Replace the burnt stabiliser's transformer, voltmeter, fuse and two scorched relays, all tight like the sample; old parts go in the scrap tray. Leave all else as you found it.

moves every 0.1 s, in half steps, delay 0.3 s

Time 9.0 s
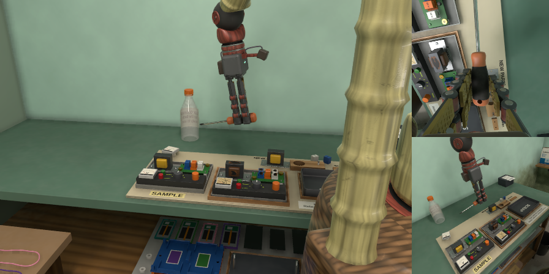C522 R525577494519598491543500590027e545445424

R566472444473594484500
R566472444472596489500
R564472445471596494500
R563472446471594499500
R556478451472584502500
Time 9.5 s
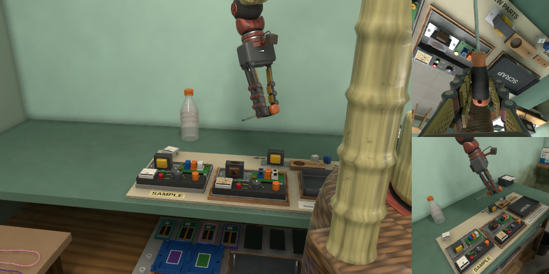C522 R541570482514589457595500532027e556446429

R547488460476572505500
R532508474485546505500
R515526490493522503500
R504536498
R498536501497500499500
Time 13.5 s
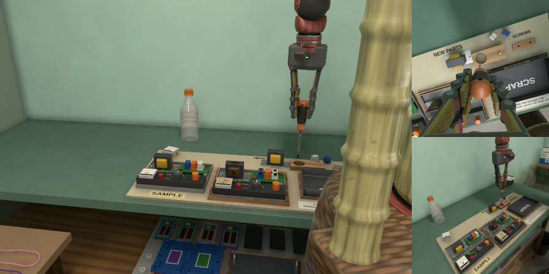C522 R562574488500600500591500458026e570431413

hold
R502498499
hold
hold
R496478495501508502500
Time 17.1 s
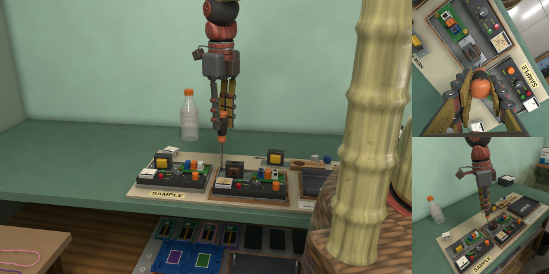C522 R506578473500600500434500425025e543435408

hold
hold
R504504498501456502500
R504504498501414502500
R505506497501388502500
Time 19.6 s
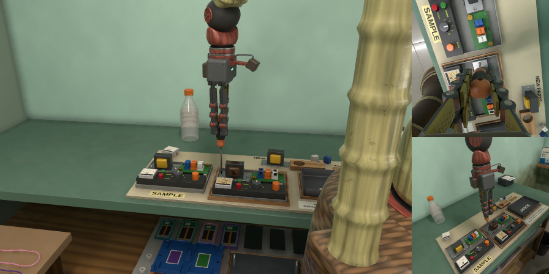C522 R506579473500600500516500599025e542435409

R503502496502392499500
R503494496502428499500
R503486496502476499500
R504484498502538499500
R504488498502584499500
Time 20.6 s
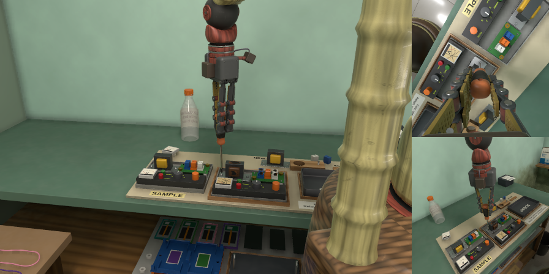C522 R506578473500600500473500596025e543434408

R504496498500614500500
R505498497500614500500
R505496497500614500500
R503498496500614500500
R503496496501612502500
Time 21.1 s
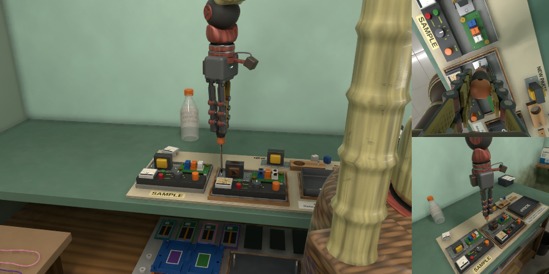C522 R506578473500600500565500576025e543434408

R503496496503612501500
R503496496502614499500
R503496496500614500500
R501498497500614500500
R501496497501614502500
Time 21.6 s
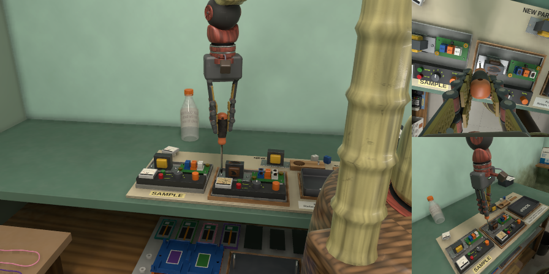C522 R506578473500600501599500488025e543434407

R501498497501614502500
R503496496501612502500
R503496496500612500500
R501496497500614500500
R499496498500614500500
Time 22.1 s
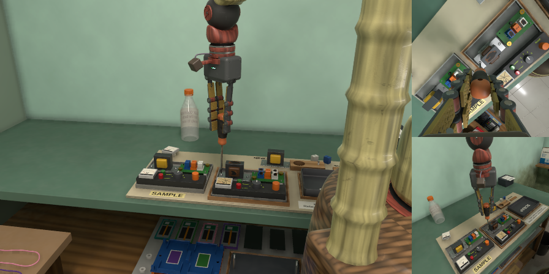C522 R506578473500600500554500416025e543434407

R500498500500614500500
R502498499502606499500
R504506498502570499500
R503510496
R501508497
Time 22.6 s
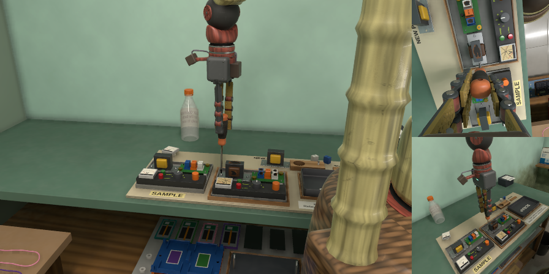C522 R506578473500600500451500413025e543435408

R502504499500500500500
hold
R504504498501500502500
hold
hold
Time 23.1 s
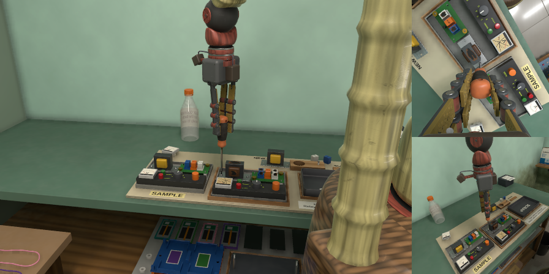C522 R506579473501600500433500425025e542435408

R504504498501456502500
R504504498500412500500
R504504498500386500500
R504504498500384500500
R505504497501384502500
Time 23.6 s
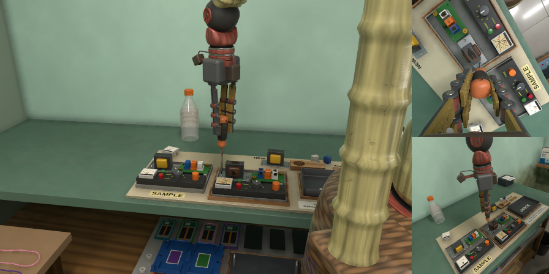C522 R506579473500600500448500415025e542435409

R505504497501384502500
R505504497501384502500
R504504498500384500500
R504504498500386500500
R504504498500384500500
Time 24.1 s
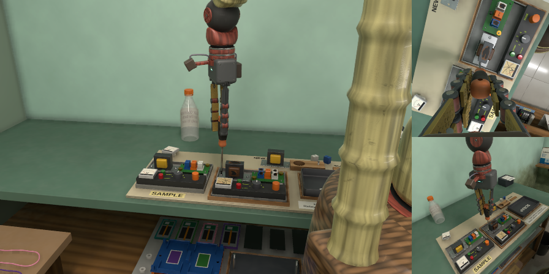C522 R506579473500600500542500409025e543435408

R504504498500384500500
R504504498500384500500
R504504498500384500500
R504504498500384500500
R504504498500384500500
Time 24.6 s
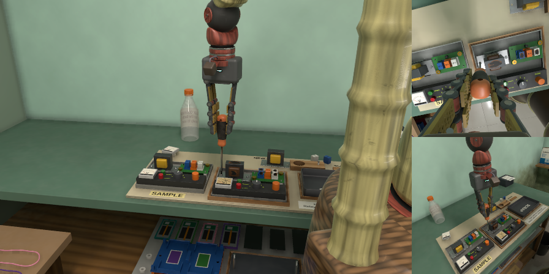C522 R506579473500600500599500484025e543435409

R504504498500386500500
R504504498500386500500
R503504496502384499500
R503504496502384499500
R503504496502384499500
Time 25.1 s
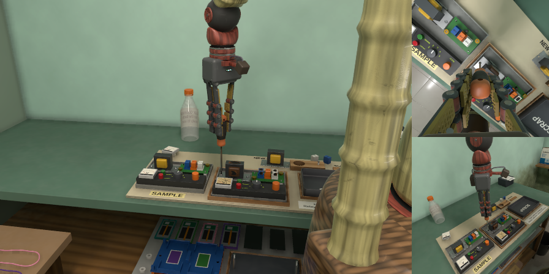C522 R506579473499600500569500573025e543435409

R502504499500384500500
R502504499502384499500
R503504496502384499500
R503502496502392499500
R503494496502428499500
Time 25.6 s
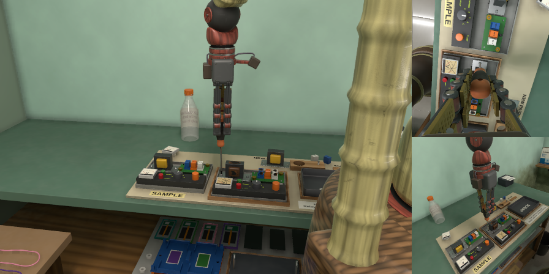C522 R506579473499600500487500599025e543435409

R504486498502476499500
R504484498502536499500
R504488498501582502500
R505494497501606502500
R504496498500612500500
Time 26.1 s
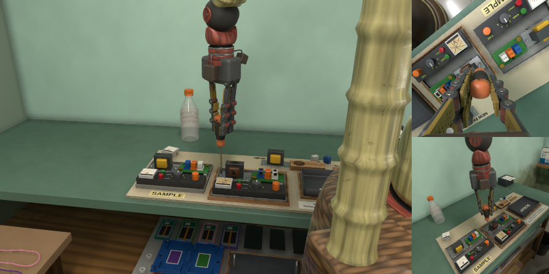C522 R506578473500600500428500570025e543434408

R504496498500614500500
R504498498500614500500
R504498498500614500500
R504496498500614500500
R504496498500614500500
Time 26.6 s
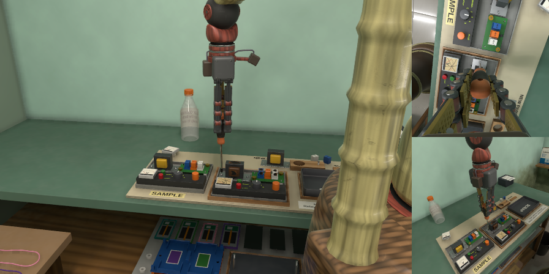C522 R506578473500600500502500600025e543434408

R504496498501612502500
R503498496501612502500
R503496496500614500500
R503496496500614500500
R504496498500614500500
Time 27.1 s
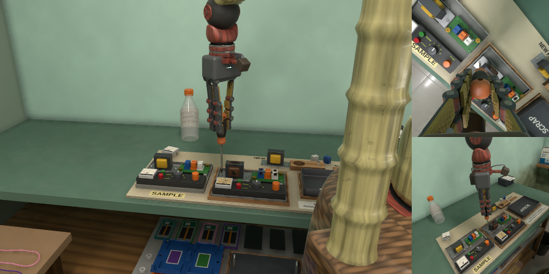C522 R506578473500600500584500554025e543434408

R503498496500614500500
R503496496500614500500
R503496496503612501500
R503496496503612501500
R501498497500614500500
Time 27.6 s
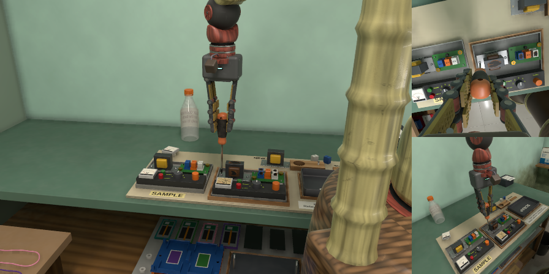C522 R506578473500600500591500460025e543434408

R501498497500614500500
R502498499500614500500
R502496499503612501500
R502496499501614502500
R501496497500606500500
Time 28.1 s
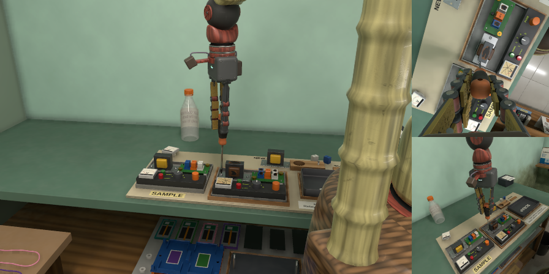C522 R506578472500600500508500400025e543434407

R501504497500570500500
R502512499
R502510499500506500500
R502504499
hold
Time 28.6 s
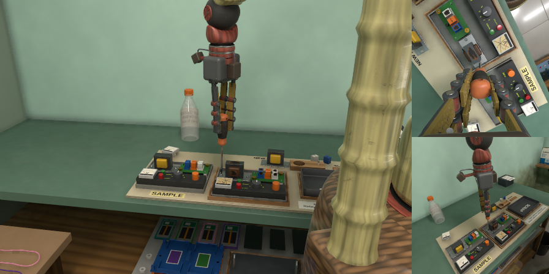C522 R506579473500600500434500425025e543435408

hold
R503504496501456502500
R505504497501412502500
R505504497501386502500
R505504496501384502500
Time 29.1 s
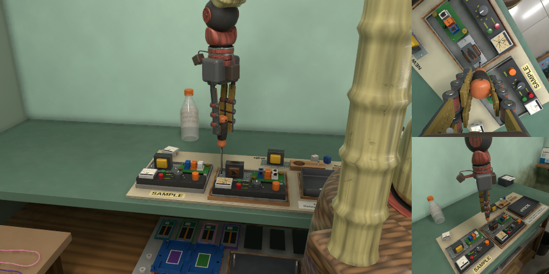C522 R506579473500600500434500425025e542436409

R503504496503384501500
R503504496501384502500
R504504498500384500500
R504504498500384500500
R505504497501384502500
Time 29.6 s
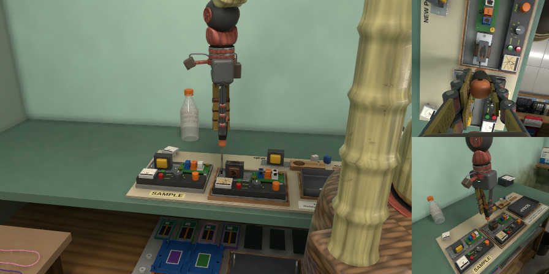C522 R506579473500600500523500403025e542435408

R505504497501384502500
R505504497500384500500
R504504498500384500500
R504504498500384500500
R504504498500384500500
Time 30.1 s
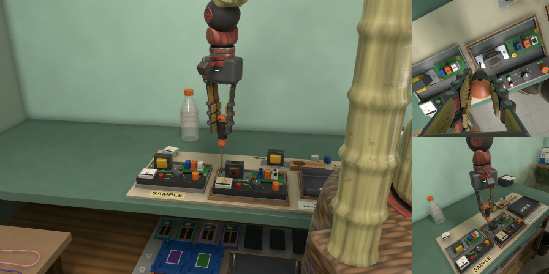C522 R506579473500600501594501465025e543435408

R504504498500384500500
R504504498500386500500
R504504498500386500500
R503504496502384499500
R503504496502384499500
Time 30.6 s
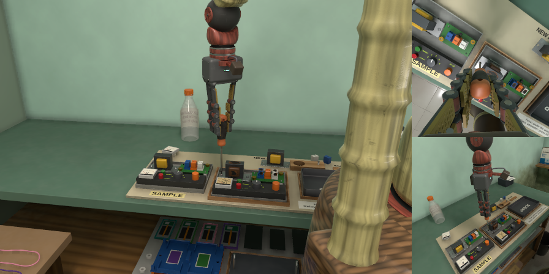C522 R506579473500600500586500550025e543435408

R503504496502384499500
R504504498500384500500
R504504498500384500500
R504504498502384499500
R503502496502392499500
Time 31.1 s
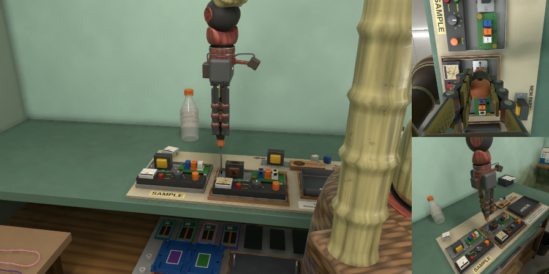C522 R506579473500600500497500600025e543435409

R503494496502428499500
R503486496502476499500
R504484498502536499500
R505488497502582499500
R505494497500606500500
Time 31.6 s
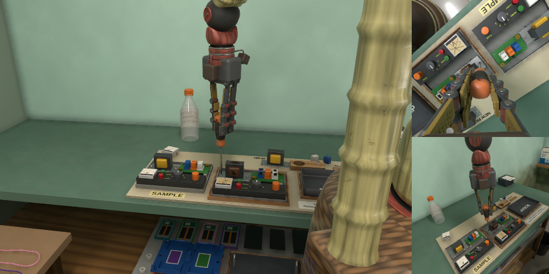C522 R506579473500600500426500568025e543435408

R504496498501612502500
R502498499501614502500
R504498498500614500500
R504496498500614500500
R504496498500614500500
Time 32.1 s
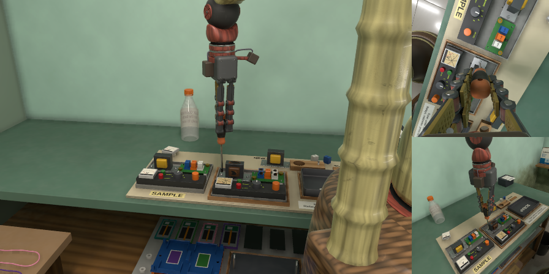C522 R506578473500600501492499600025e543434407

R503496496500614500500
R505498496500612500500
R503496496500612500500
R503496496501614502500
R504496498501614502500
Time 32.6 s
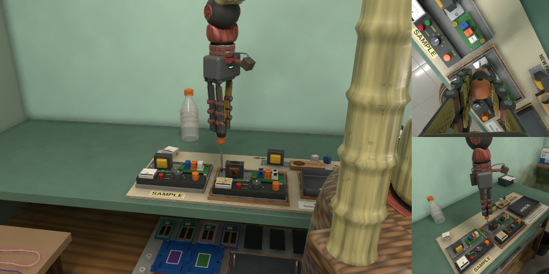C522 R506578473500600500579500562025e543434408

R503498496500614500500
R503498496500614500500
R501496497500614500500
R501496497502612499500
R502496499500612500500
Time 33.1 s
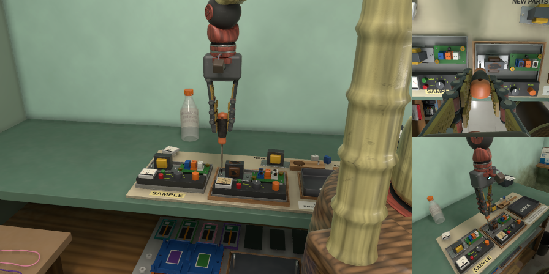C522 R506578473500600500598500478025e543434407

R501498497500614500500
R502496499501614502500
R501496497503614501500
R502496499502614499500
R503498496500614500500
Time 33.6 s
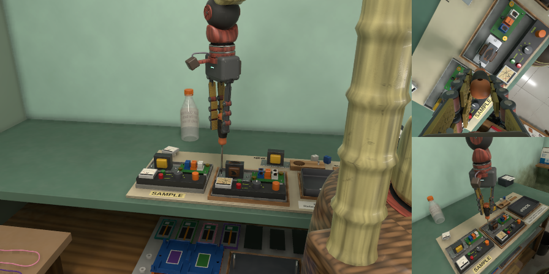C522 R506578473500600500527500404025e543435407

R502498499500606500500
R502504499501568502500
R502510499500528500500
R503510496500506500500
hold
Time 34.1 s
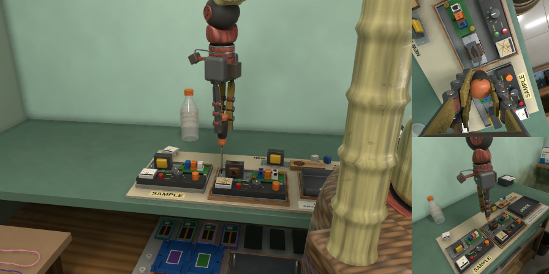C522 R506578473500600500444500417025e543435407

hold
R504504498501456502500
R504504498501412502500
R504504498501386502500
R503504496500384500500
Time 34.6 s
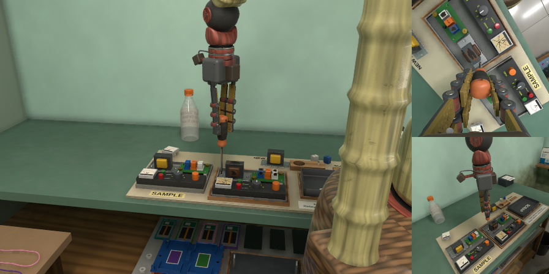C522 R506579473500600500434500425025e542435408

R503504496501384502500
R505504496501384502500
R505504496501384502500
R505504497501384502500
R504504498500384500500
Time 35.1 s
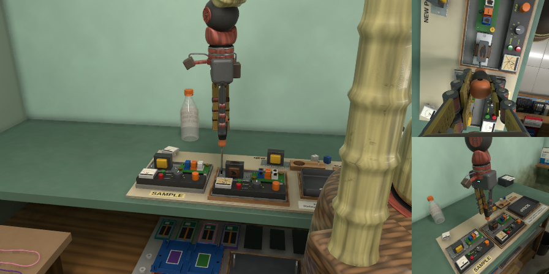C522 R506579473500600500523500403025e543435408

R504504498500384500500
R504504498500384500500
R505504497500384500500
R505504497500384500500
R504504498500384500500
